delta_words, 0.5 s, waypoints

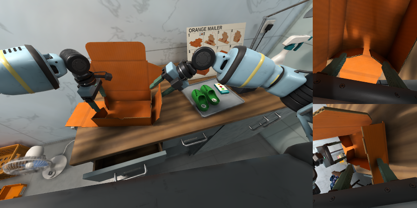R 7 315 344, -71 70 0, 70 71 3, 60. L -278 389 343, 1 100 0, 3 0 -100, 89. Base. Head -8 50. Camera 481, 0 77 64, 100 0 0

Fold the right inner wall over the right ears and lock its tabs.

R left 75 down 10 tipaway 0 close 1 L down 10 near 1 tipnear 1 open 1 B500500500
